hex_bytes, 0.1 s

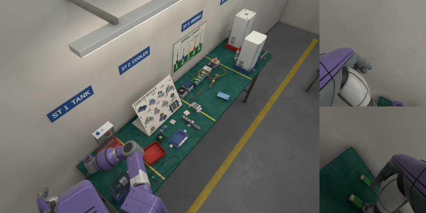R -455 1397 638, 20 94 28, -81 0 58, 15, tips 15 26 124, 15 68 125, 6 44 74, -10 41 66. L -464 995 321, 18 60 78, 98 -12 -14, 96, tips 15 12 123, 21 -106 124, 4 -106 125, -13 -107 122. Base. Camera 1454, 0 78 63, 100 1 0

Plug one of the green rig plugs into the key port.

8057FB877800800800D64800800800800800800800800800800800800800800800800800800000800800800800800800800800800800800800800800800
